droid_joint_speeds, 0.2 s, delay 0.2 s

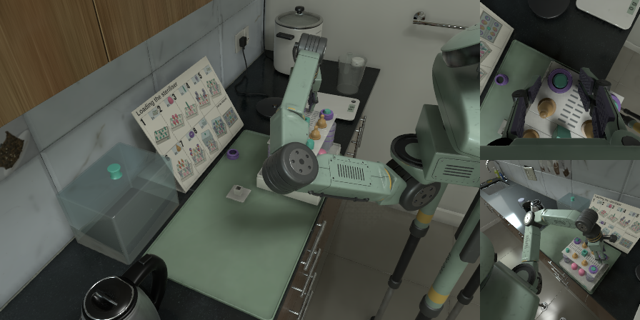R joints -35 109 56 119 64 85 -19, 540 -265 1073, 10 -39 -91, -97 -26 0, 62. Torso joints 616. Base. Camera 461 786 1701, 20 -75 -64, -97 -24 -2

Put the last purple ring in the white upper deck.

[0.03, 0.11, -0.11, -0.25, -0.12, 0.14, 0.07, 0.48, 0.000, 0.000, 0.000, 0.00]
